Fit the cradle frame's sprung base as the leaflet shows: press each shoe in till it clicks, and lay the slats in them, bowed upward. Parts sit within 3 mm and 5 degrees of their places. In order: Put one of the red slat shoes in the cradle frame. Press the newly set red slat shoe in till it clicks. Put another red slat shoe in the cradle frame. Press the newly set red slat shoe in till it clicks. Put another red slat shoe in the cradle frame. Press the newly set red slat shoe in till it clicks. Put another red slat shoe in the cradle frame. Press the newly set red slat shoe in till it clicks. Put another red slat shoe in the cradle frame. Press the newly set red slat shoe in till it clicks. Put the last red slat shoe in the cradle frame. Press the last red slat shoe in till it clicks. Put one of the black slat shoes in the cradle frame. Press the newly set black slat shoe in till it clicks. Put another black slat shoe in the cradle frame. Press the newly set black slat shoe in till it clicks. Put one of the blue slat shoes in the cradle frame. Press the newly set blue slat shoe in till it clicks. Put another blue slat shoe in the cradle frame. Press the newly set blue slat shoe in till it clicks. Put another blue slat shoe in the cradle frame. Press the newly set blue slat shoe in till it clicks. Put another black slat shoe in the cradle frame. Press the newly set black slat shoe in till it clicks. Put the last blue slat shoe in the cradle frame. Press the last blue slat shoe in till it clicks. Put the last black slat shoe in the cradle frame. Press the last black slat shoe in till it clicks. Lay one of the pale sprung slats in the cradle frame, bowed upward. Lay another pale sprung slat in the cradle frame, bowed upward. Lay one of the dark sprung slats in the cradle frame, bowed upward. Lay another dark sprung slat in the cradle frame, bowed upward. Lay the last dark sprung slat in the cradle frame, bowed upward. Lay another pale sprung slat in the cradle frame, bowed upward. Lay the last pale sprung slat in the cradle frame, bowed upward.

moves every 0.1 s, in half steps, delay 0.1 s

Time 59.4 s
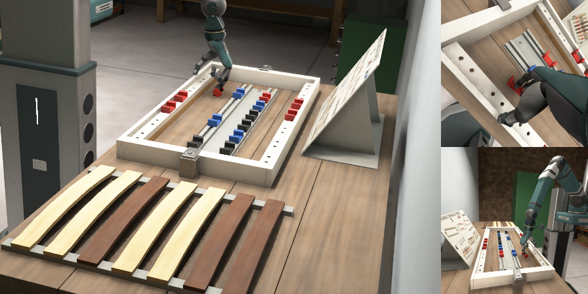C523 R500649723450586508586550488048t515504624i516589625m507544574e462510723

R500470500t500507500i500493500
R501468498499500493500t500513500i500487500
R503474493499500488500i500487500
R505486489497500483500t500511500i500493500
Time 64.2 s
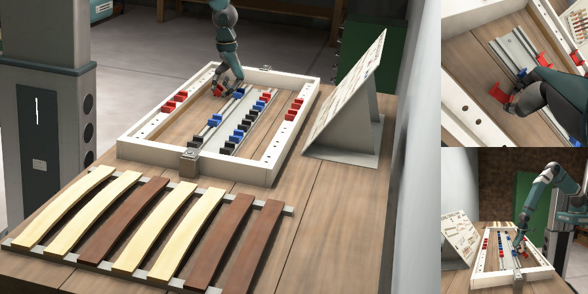C523 R510655716452588507587548488012t515528624i516564625m507544568e467518719

R500464500m500500497
R501446498
R500438496m500500497
R502446486498502490500
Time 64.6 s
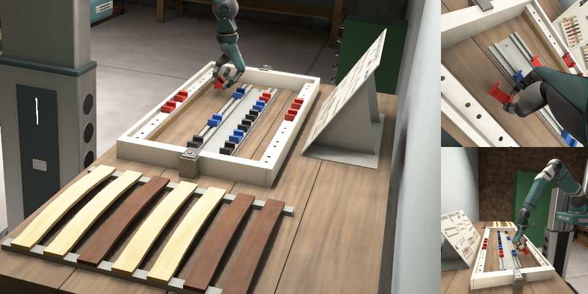C523 R510645716452588507587548488012t515528624i516564625m507544565e462511720

R504464478496504480500
R506484469496506476500m500501499
R508496464495506473500
R509502462494506471500
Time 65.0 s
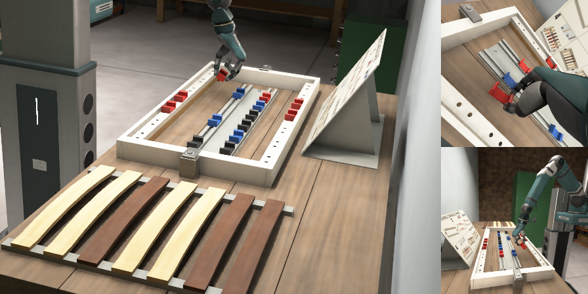C523 R512641710467594505593533483012t515528624i516564625m507545563e458506717

R507502461492506470500
R507502461492506470500
R507502461491506472500
R509504462491506472500
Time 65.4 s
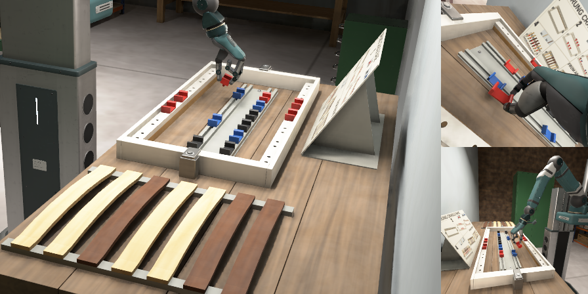C523 R515641702488599501597512478012t515528624i516564625m507545563e457506714

R507504461490506471500
R507504461490506471500
R506504463490506473500
R506504469491504478500
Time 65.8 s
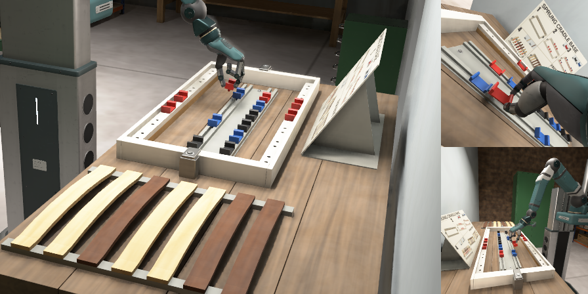C523 R518642694508600495596491473012t515528624i516564625m507545563e458508710

R504502478492504483500
R502502487
hold
hold
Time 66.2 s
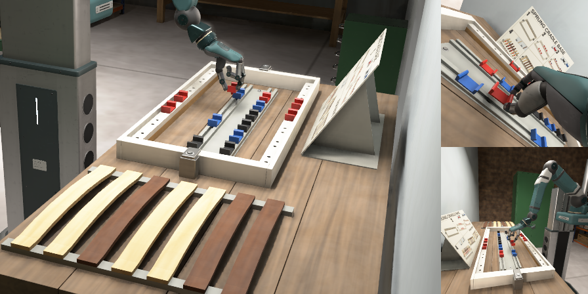C523 R518642691515598491595483472012t515528624i516564625m507545563e459510708

R500500500
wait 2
R500518500
R500534500503502499500
R503540499
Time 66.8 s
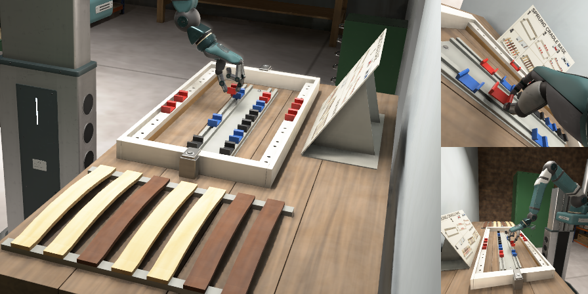C523 R518646691515599492594483472012t515528624i516564625m507545563e461513707

R501532498503502499500
R498526499t502512497
R500522500t502509498i501492498
R500514500500500500500t500503499i500497499
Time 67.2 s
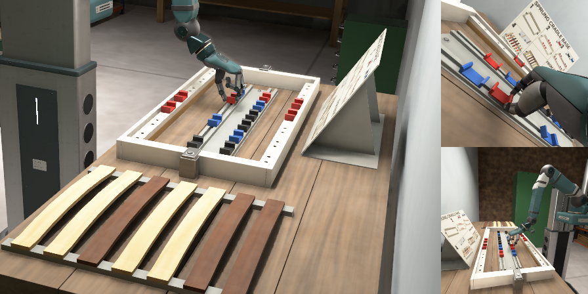C523 R519652691515599493594483470012t516528624i516564625m507545563e464519706

Rt499499500i500501500
Rt499497500i500503500
Rt500495500i501505500
Rt500493500i500508500m500499505
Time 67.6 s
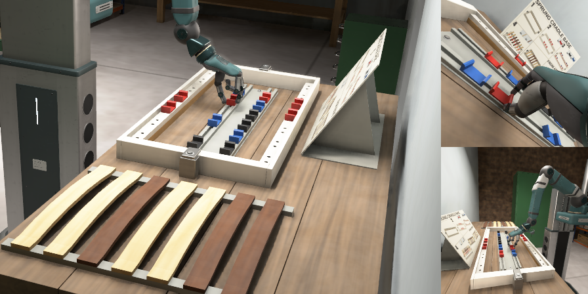C523 R519652691515599493594483470017t515525624i516567625m507545563e464519706

Rt500495500i499506500m500500506
R500500500t500498500m500500506
R500498500m499500506
R500482500
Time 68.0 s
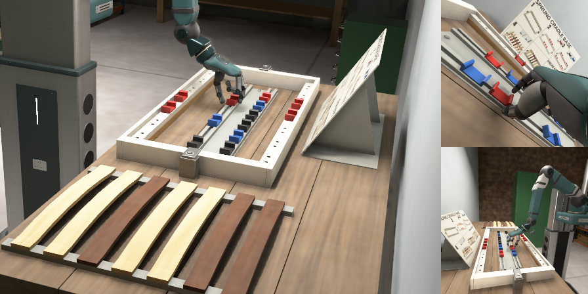C523 R519652691515599493594483470024t515520624i515573625m507545570e464519706

R500464500m500499504
R500452500m500500502
R500454500
R500472500m500500501
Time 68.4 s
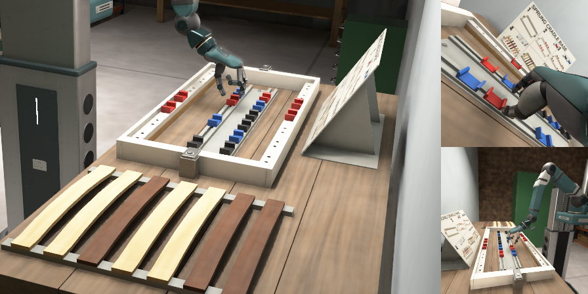C523 R519644691515599493594483470023t515520624i515573625m506544574e460512707

R500490500
hold
R500500500
hold
Rt500497501i500505501
Rt500487502i500515502
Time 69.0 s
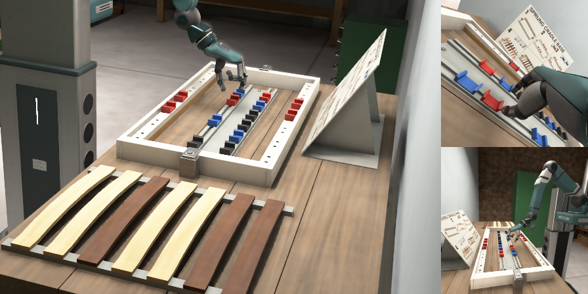C523 R519643691515599493594483470024t515520625i515574626m506544574e459511708

Rt500476500i500525500
Rt500472498i500526497
Rt500479497
hold
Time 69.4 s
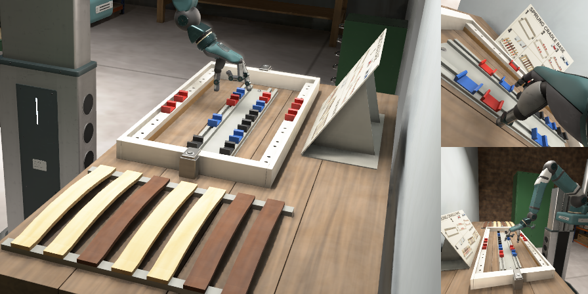C523 R519643691515599493594483470067t515492624i515603624m506544574e459511708

Ri500503499
hold
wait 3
R500506500502500505500t500513501i500485501
R501514498503500512500t500516501i500482497
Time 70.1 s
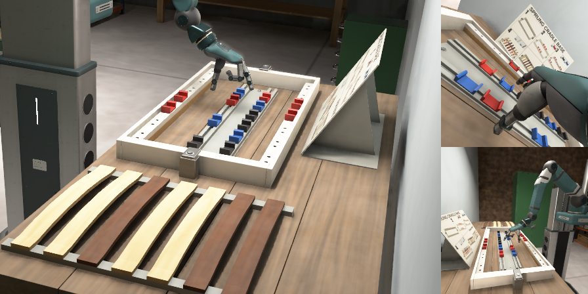C523 R519643691515599493594483470071t515488623i515605624m506544574e459511708

R504524497506498520500t500514499i500484495
R504528497508498526500t500510493i501486483
R504524497507498523500t500511486i501488486
R501518498505498518500t501510484i502490490
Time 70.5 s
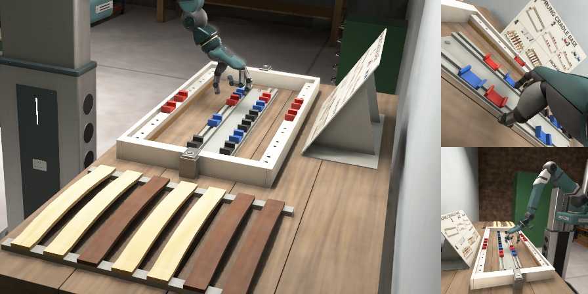C523 R519648691500600497596499471040t515507621i516580614m506544574e461513707

Rt501511488i500497497
Rt500505494i500497499
Rt500503498i500498500
Ri500499500
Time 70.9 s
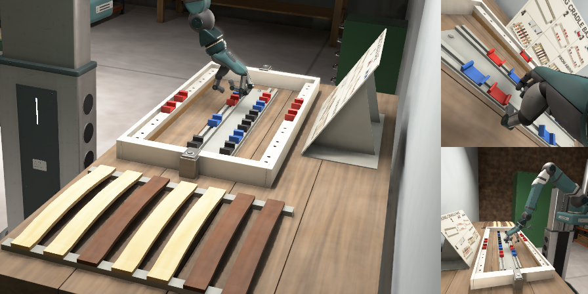C523 R518650690495600498596505471026t516518607i516574607m506544574e461514707

Rt500503499i500498499m500500499
Rt500501500i500499500m500499500
R500502500t500503499i500497499m500500499
R500514500t501501501i500500501m500500501
R501524498501500503500t500501500i500498500m500500499
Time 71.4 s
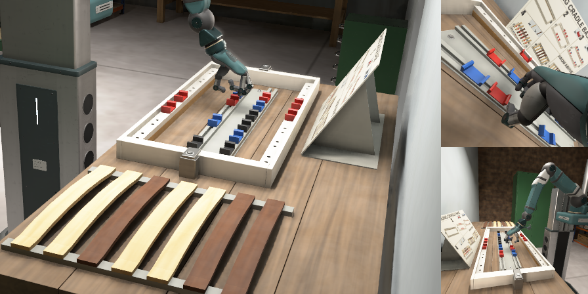C523 R518651690495600498596505471021t516521606i517571607m506543574e462515707

R501530498i500501501m500500501
R500530500500500500500t501505500i501495500
R499520502
R500510500i501495500
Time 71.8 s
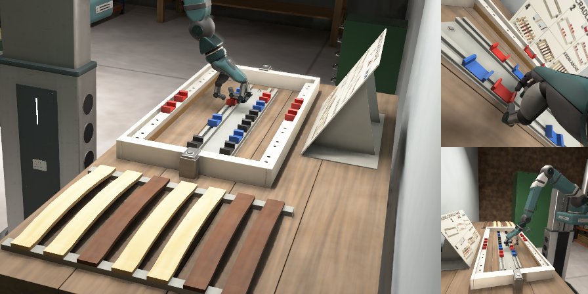C523 R518656690494600498596506471017t517524606i517568608m506543575e464519706

Rt500503500i500495500
Rt500502500i500495500
Rt500499500i499500500
Rt500500499i500498499m500500499
Rt500504498i501496498m500500497
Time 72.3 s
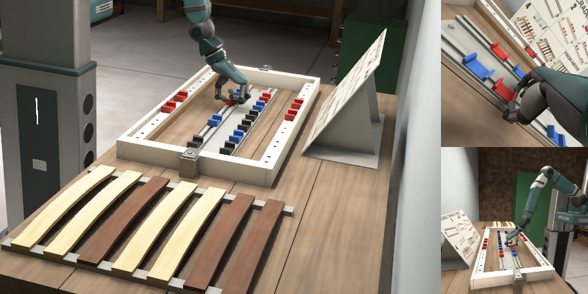C523 R519656690494600498596505471014t517526607i517565608m506543575e464519706

Rt500506498i501494497
R500498500m500500497
R500482500t500506498i501492497m500500497
R497462501m500500497
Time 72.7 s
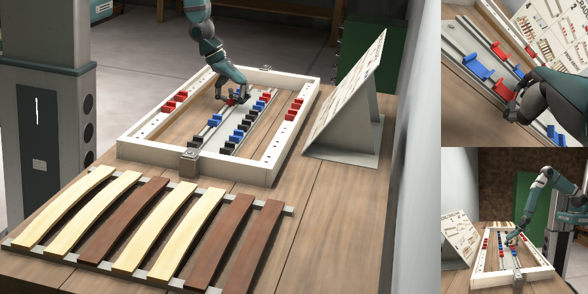C523 R518656690494600498596505471012t517527606i518564607m506543571e464518706

R481442507m500500497
R461436512m500500497
R430452522498498499500
R404476530496498498500m500500497
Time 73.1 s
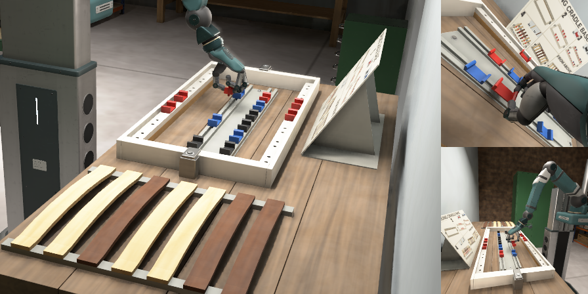C523 R513645692494600498596505472011t517528606i517565608m506544567e457507708

R393490534
R399494532498500499500m500500497
R419496526498500499500
R443498517
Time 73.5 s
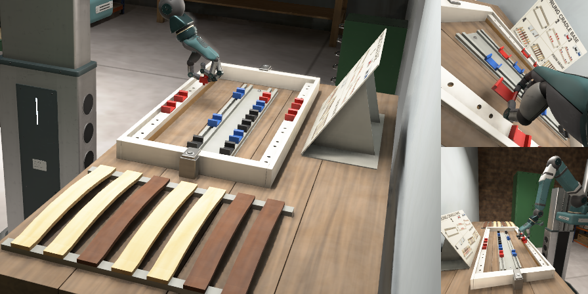C523 R492642698496600496596503472011t517528606i517565608m506544564e452502710

R472500509m500501499
hold
hold
hold
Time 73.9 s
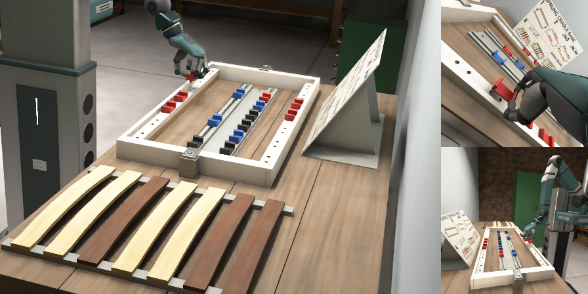C523 R487642700496600496596502472012t517528606i517565608m506544563e451501710

hold
R500514500
R500528500499500497500
R500532500
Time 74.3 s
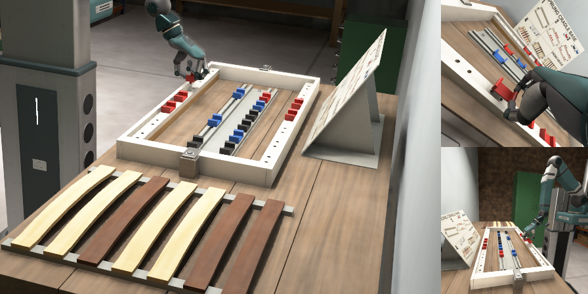C523 R487645700497600496596502472012t517528606i517565608m506545563e453504709

R500524500
R499518502
R500514500
R500510500
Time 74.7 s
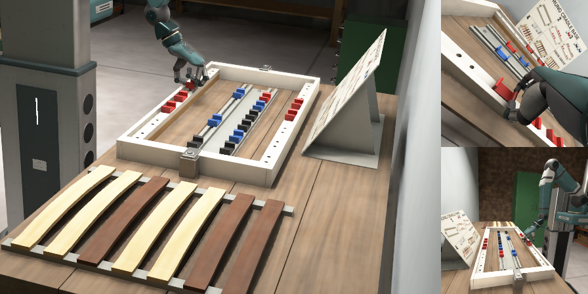C523 R487649700497600496596501472012t517528606i517565608m506545563e457508708

hold
hold
Rt500503499i501495498
Rt500499500i500499500
Rt500498500i500502500
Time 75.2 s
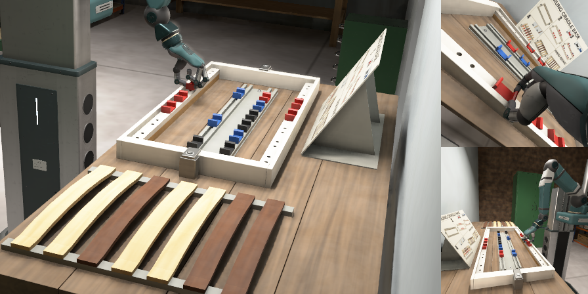C523 R487650700497600496596501472012t517528606i517565608m506545563e457508708

Rt500495502i500504500
Rt499492501i499507499m500499503
Rt499492502i499507499m500500506
Rt499492501i499504500m500498507
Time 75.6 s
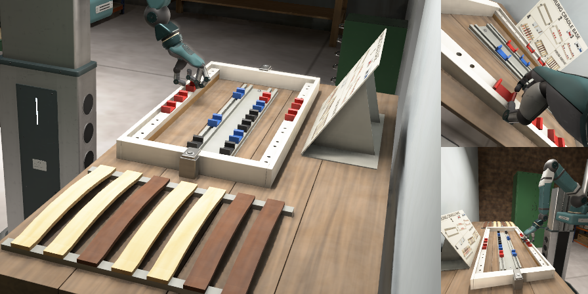C523 R487650700497600496596502472020t516522606i517572608m506544566e457508708

Rt500495500i500501500m500500506
R496494503i500499500m500500505
R495480506m500501504
R489476519504502497500t500501500
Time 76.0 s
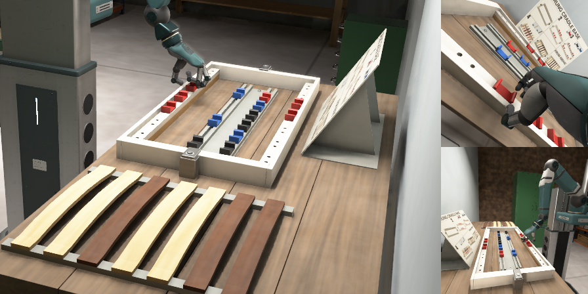C523 R487648700497600496596502473025t517518606i517572608m506544573e456506708

R476488537507504494500t500503500
R477510540507504494500t500504500
R486528524
R496536509
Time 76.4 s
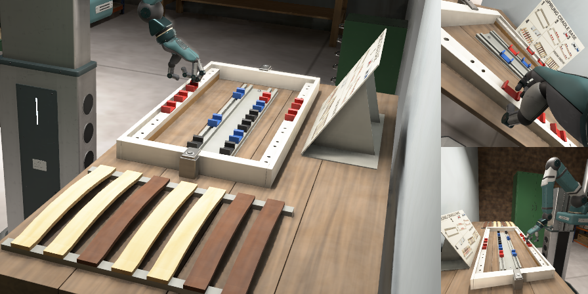C523 R483649707500600500596500471022t516521606i517572608m506544574e458508710

R501534503
R501530503500500500500
R499528502
R496530503
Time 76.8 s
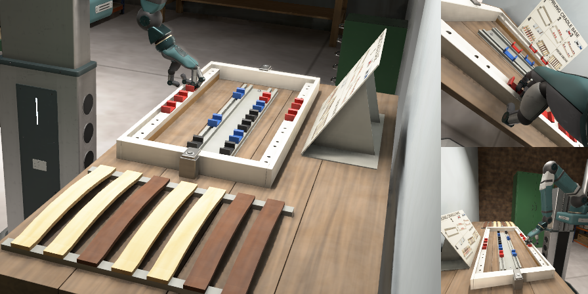C523 R484653706502600500595498470021t516522606i517570604m506544574e462513709

Ri499502505
Ri499503506
Ri498504507
Ri498504508m500499501
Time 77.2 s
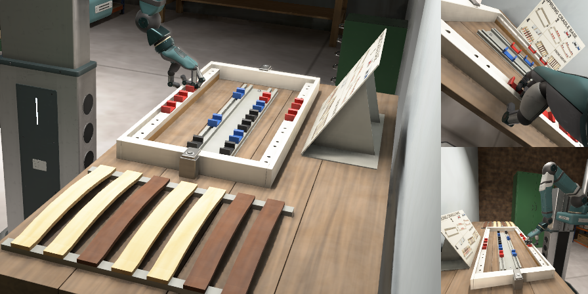C523 R484653706504600499595496470020t516522606i517570604m506543575e462514709

Ri498505508
Ri498505509
R496516505t500499500i498506509
R496502505i498507509
R505482503i498507508
R521458501500498504500i498507507
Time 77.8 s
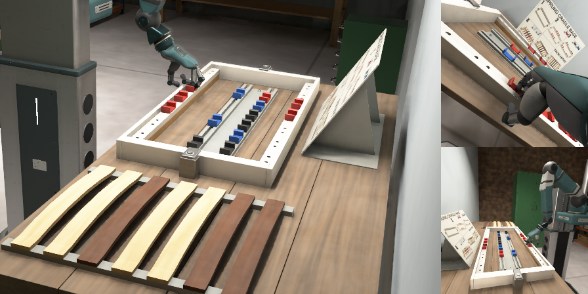C523 R483652707502600500595498470021t516521606i517571609m506543575e460511710

R550454497501500498500i499504502m500501499
R577472497503502493500i501497496
R597496495504502491500i501495494
R606506495503502493500
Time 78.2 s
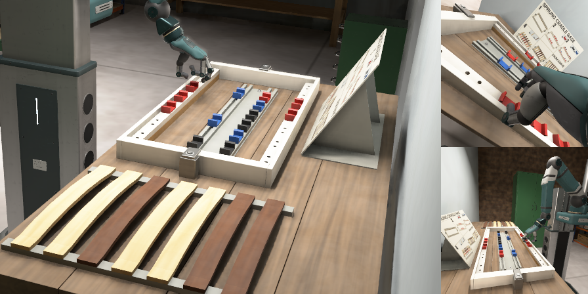C523 R495645707505600502595496470024t516521606i516575611m506544574e457507713

R604508492503500495500
R603508489i500500499
R604508487499498497500
R604510485
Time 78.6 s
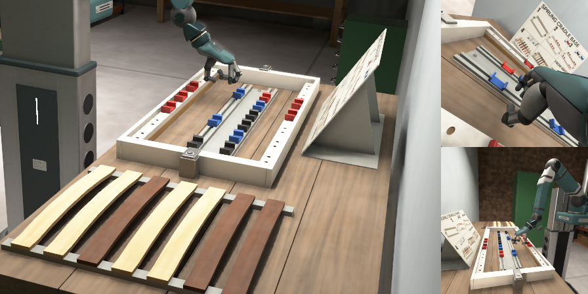C523 R517647705508600503595494470022t516521606i517572608m506544574e462512714

R602510486501498498500
R597510486
R583506488
R560504491498498499500
